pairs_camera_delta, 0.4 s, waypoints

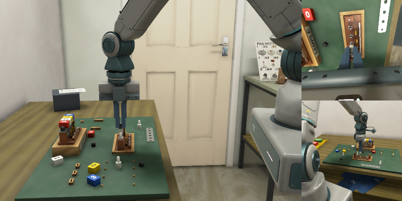R -87 65 836, 0 97 25, 100 -2 6, 6. Base. Camera 354, 0 -97 -25

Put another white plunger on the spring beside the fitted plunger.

position x=+0 y=+7 z=+1 rotation rx=-0.1 ry=+0.0 rz=-0.1 grip=+1 | base forward=+0 left=+0 turn_left=+0.0
